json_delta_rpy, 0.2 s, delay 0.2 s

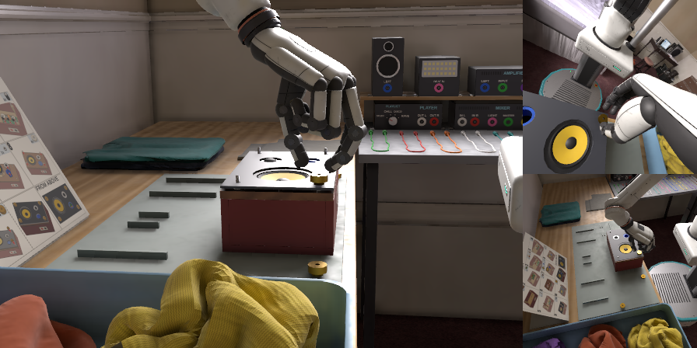R 451 94 156, -1 0 -100, -99 14 1, 30, tips 21 41 176, 34 92 178, 9 92 178, -14 57 94, -30 55 85. Base. Camera 257 999 347, 29 -93 -23, -96 -29 -2

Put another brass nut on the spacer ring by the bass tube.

{"arm": {"position": {"x": -7.3, "y": 31.4, "z": -2.0}, "rotation": {"roll": 0.1, "pitch": -0.2, "yaw": 11.6}}}
